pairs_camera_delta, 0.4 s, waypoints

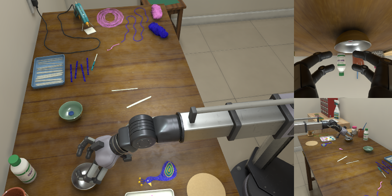R -203 209 755, -77 48 41, 14 76 -64, 45, tips 18 -31 131, 18 29 131, -18 29 131, -18 -29 131. Camera 1521, 1 -64 -77

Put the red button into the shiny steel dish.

position x=+20 y=-61 z=+52 rotation rx=+0.0 ry=+2.4 rz=+4.7 grip=+2 thumb thumb_x=+0 thumb_y=+0 thumb_z=+0 index index_x=+0 index_y=+1 index_z=+0 middle middle_x=+0 middle_y=+2 middle_z=+0 ring ring_x=+0 ring_y=-2 ring_z=+0
